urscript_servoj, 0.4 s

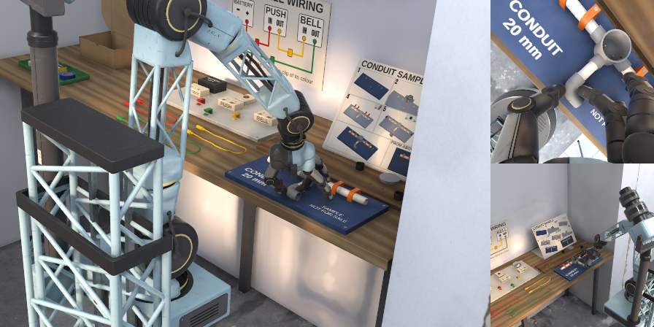R joints 5 -2 0 137 31 29 14, 536 33 42, 35 22 -91, 71 -69 10, 19, tips 0 -23 176, 30 95 176, 0 19 178, -30 95 176. Torso joints 296. Base. Camera -760 -1022 896, 66 62 -43, 71 -71 5
servoj([0.0805, -0.0431, 0.0045, 2.3899, 0.5325, 0.5090, 0.2403])
rq_move(223)
set_thumb([0.000, -0.023, 0.176])
set_index([0.030, 0.095, 0.176])
set_middle([0.000, 0.019, 0.178])
set_ring([-0.030, 0.095, 0.176])
set_torso([0.296])
set_base([0.000, 0.000, 0.0000])

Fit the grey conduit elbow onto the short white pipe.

servoj([0.0804, -0.0420, 0.0042, 2.3896, 0.5354, 0.5079, 0.2374])
rq_move(211)
set_thumb([0.000, -0.028, 0.176])
set_index([0.030, 0.096, 0.175])
set_middle([0.000, 0.023, 0.178])
set_ring([-0.030, 0.096, 0.175])
